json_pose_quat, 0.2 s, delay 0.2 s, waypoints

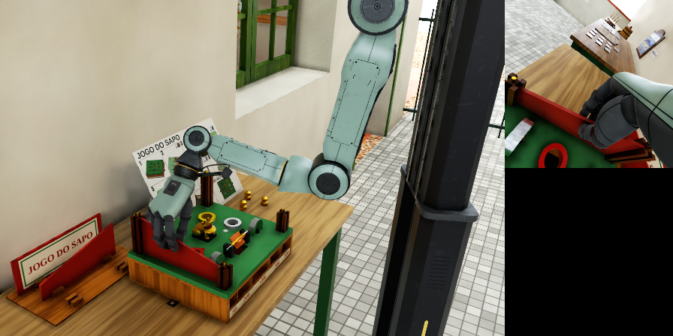R 512 56 167, 1 2 -100, 46 89 3, 10, tips 20 39 148, 31 68 150, 8 68 150, -14 51 68. Base. Camera 268 1071 857, 5 -91 -42, -100 -7 4
{"arm": {"position": [0.512, 0.056, 0.167], "rotation": [0.002, 0.238, 0.971, 0.013], "gripper": 0.010, "thumb": [0.020, 0.039, 0.148], "index": [0.031, 0.068, 0.150], "middle": [0.008, 0.068, 0.150], "ring": [-0.014, 0.051, 0.068]}, "base": [0.000, 0.000, 0.000]}

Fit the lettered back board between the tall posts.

{"arm": {"position": [0.512, 0.056, 0.173], "rotation": [0.002, 0.236, 0.972, 0.011], "gripper": 0.021, "thumb": [0.020, 0.034, 0.148], "index": [0.031, 0.077, 0.150], "middle": [0.008, 0.077, 0.150], "ring": [-0.014, 0.048, 0.079]}}
